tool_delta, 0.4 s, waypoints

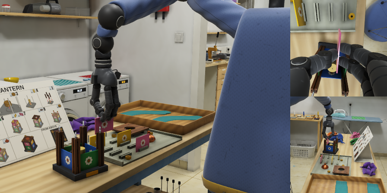R -143 319 1274, 1 100 -1, 75 -2 -66, 0, tips 0 -11 176, 15 9 177, -15 9 178. Camera 506, 0 19 98, 100 -2 0

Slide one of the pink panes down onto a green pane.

R397537444498499508500t500514493i500491496m500489495
